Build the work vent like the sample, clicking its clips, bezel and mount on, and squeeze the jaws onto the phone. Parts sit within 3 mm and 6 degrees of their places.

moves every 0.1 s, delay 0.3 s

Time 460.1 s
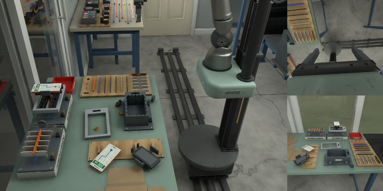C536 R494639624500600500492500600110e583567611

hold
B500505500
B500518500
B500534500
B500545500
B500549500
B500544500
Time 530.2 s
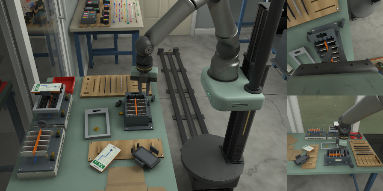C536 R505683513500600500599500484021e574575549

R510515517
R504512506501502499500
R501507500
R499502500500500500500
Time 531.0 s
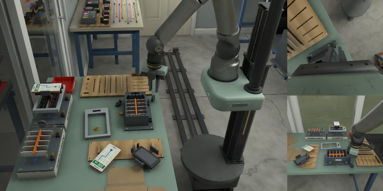C536 R514691527500600500593500464021e577573553

hold
R500506500
R500512500
R500515500
R500515500
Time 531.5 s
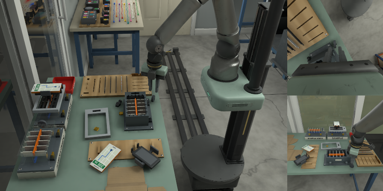C536 R514691527500600500594500465021e577573553

R500514500
R500512500
R500508500
R500505500
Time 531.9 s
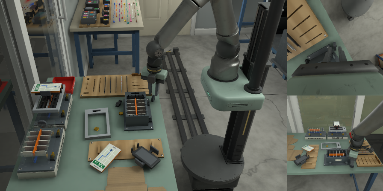C536 R514697527500600500593500465021e573575550

hold
hold
R500500500500500500479
hold
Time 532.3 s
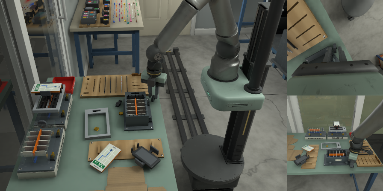C536 R514701527500600500594500465021e572576549

hold
hold
hold
hold
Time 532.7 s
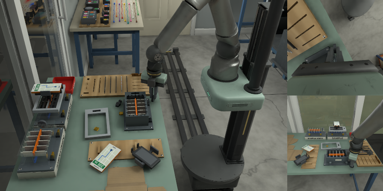C536 R514701527500600500594500465008e572576549

R500494500
R500487500
R500476500
R499467500500499500500
R498467499500494500500
R495473499500487500500
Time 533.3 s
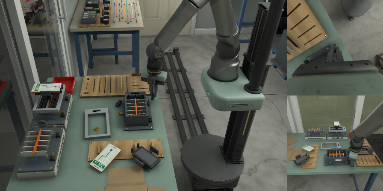C536 R514695527500600500593500464008e575574552

R492482498500478500500
R489490497500470500500
R487495496500466500500
R487496496500465500500
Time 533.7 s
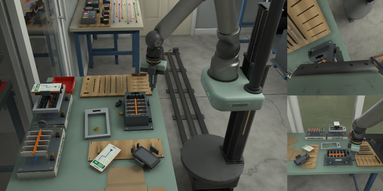C536 R512683526500600500599500484008e579571556

R487496497500465500500
R487496497500465500500
R487496496500465500500
R487496496500464500500
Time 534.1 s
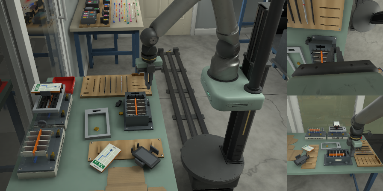C536 R506681525500600500593500536008e575573557

R487496496500464500500
R487496497500465500500
R487496497500465500500
R487496496500465500500
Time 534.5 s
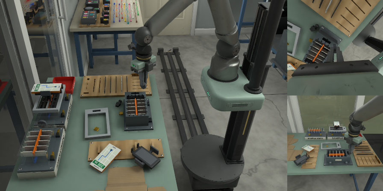C536 R500679523500600500561500579008e570575557

R488497496500465500500
R489499497500468500500
R492509498500479500500
R497518499500491500500
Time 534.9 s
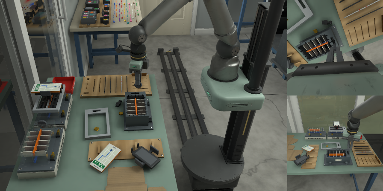C536 R494677521500600500512500599008e565577559

R500517500
R500510501
R500504500
R500502500
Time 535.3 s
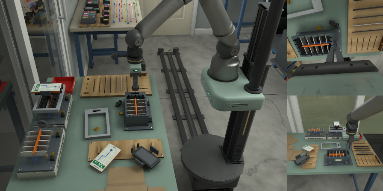C536 R493683521500600500492500600008e561579558

hold
hold
hold
R501502500
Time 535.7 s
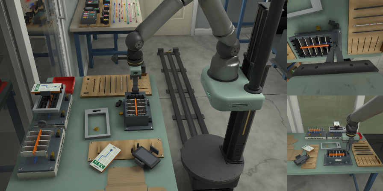C536 R492684521500600500492500600008e561579558

R502504500
R501504500
R500502499
R500501500
R500501500
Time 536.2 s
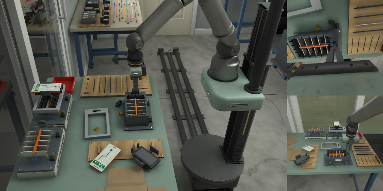C536 R493685521500600500492500600008e561579558

R500502500499500501500
R500502500
R500502500500500500500
R500503500
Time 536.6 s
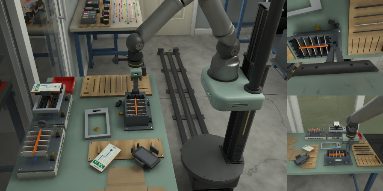C536 R493686521500600500492500600008e561579558

hold
hold
hold
R500502500
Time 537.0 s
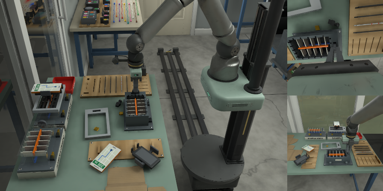C536 R493687521500600500492500600008e560580557

R500504500
R499504499
R499503498
R500502500
R501501501
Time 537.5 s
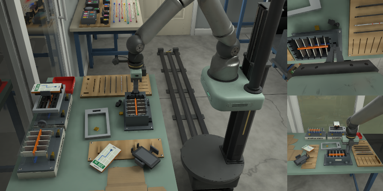C536 R493688521500600500493500600008e560580557

R501502501
R501503500
hold
R501504500
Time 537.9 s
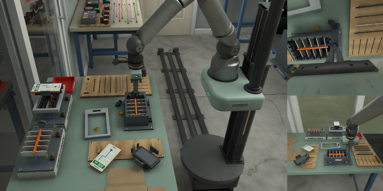C536 R493688521499600500492500600008e560580557

hold
hold
R501501500
R501498500
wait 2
R500501501
R500502501
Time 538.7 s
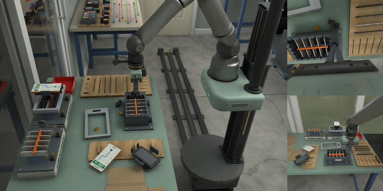C536 R493688521500600500492500600008e560580557

R501503499
R501502498
R501502498
R501503499
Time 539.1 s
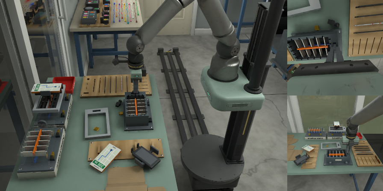C536 R493688521499600500493500600008e560580557

R501504500
hold
hold
R500501500
R500498500
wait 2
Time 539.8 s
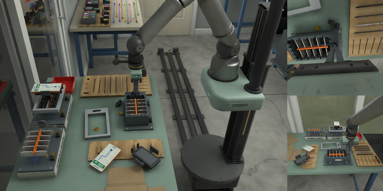C536 R493688521499600500492500600008e560580557

R500501500
R500502499
R500502500
R501502502
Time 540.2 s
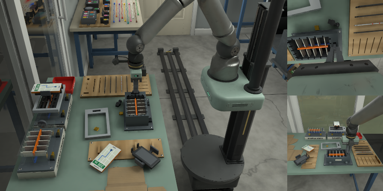C536 R493688521500600500492500600008e560580557

R500502502
R500503501
R500504500
hold
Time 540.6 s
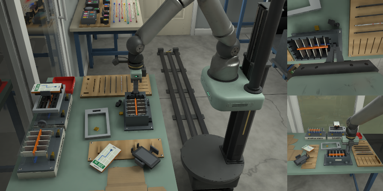C536 R493688521499600499492500600008e560580557

hold
R500501499
R500498498
hold
hold
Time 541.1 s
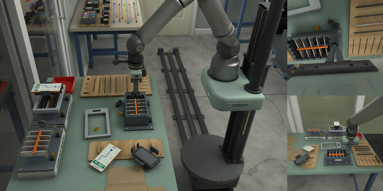C536 R493688521500600500492500600008e560580557

R500501499
R499502500
R500502499
R501502497
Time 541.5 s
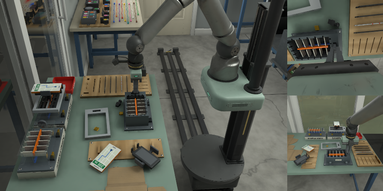C536 R493688521500600500493500600008e560580557

R501502498
hold
R501503499
R501504499
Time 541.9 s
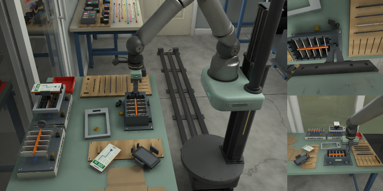C536 R493688521499600500493499600008e560580557

hold
hold
R501501499
R502498500
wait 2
R500501499
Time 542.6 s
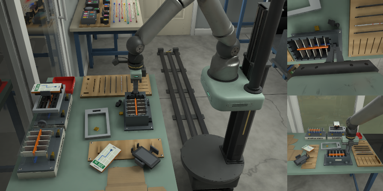C536 R493688521499600500493500600008e560580557

R500503499
R501503500
R501502501
R501502501
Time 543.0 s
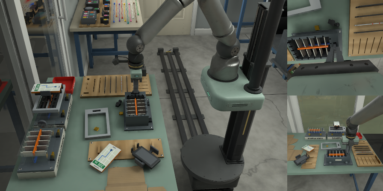C536 R493688521500600500493500600008e560580557

R501503500
hold
R501504500
hold
hold
R501501501
R501498502
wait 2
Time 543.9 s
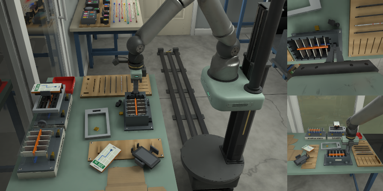C536 R493688521499600500492500600008e560580557

R500501501
R500503501
R500503500
R501502499
